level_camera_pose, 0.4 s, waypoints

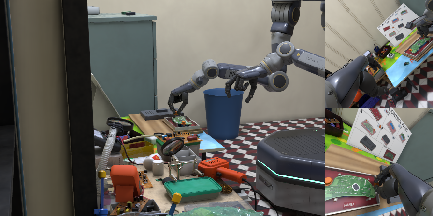R 54 520 2179, -16 99 3, -97 -16 20, 3, tips 15 38 123, 23 57 125, 6 56 125, -10 43 56, -22 42 51. L 278 395 1870, -31 95 0, 95 31 2, 57, tips 15 -10 124, 23 -83 125, 6 -83 125, -10 -41 66, -21 -39 59. Base. Camera 903, 0 23 97, 100 2 0
R514630795484599503403484520003t500500500i500500500m500500500r500500500l500500500 L569599718469595500595531502057t500500500i500500500m500500500r500500500l500500500 B500500500

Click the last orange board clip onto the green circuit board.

R513632795487599503403487520000t502524489i497486494m500488494r501499501l501499501 L569599717469595500595531502057
